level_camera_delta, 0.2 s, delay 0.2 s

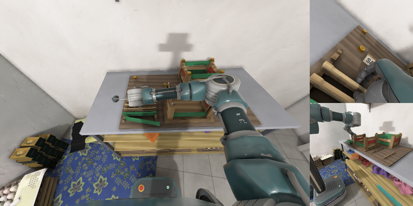R -102 514 408, 0 100 5, -3 -5 100, 16, tips 15 32 125, 24 62 125, 7 62 125, -10 40 66, -22 39 60. Base. Camera 1359, -1 78 63, 100 2 0

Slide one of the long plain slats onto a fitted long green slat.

R501503501500500500501t500500500i500500500m500500500r500500500l500500500 B500500500
